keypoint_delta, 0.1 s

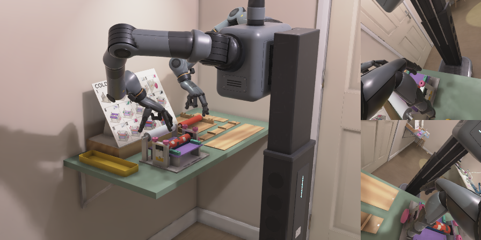R 71 614 2047, -1 100 1, 68 1 -73, 96, tips 17 -13 122, 29 106 123, 6 107 125, -13 40 70. L -101 614 1784, -1 100 0, -98 -1 -22, 96, tips 17 13 122, 29 -106 123, 6 -107 125, -13 -40 67. Base. Camera 799, 0 31 95, 100 0 0

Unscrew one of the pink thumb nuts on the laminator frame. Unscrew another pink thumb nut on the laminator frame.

Rt500500500i500499500m500499500r500500496 L500500500t500500500i500501500m500501500r500500500 B500500500
